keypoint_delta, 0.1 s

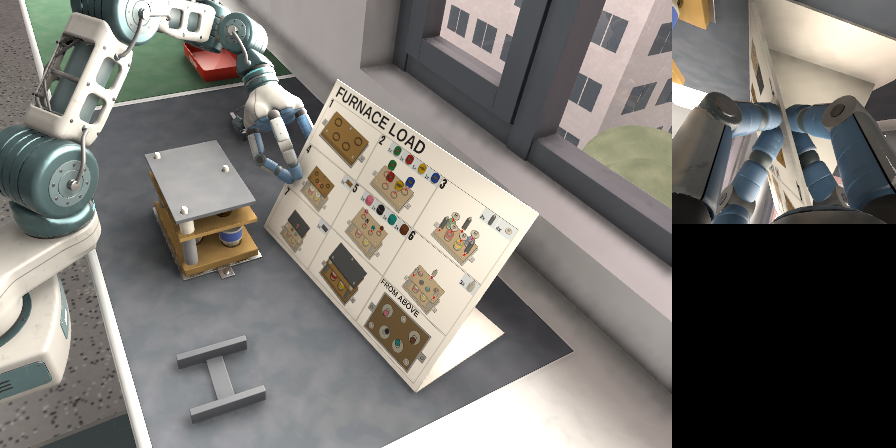R -36 553 794, 41 67 -62, 91 -32 25, 9, tips 0 -15 157, 12 0 157, 0 13 158, -13 0 157. Base. Camera 667, 4 64 76, 100 -6 0

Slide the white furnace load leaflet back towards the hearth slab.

R500500501505499501497502499t500499500i501500500m500501500r499500500 B500500500
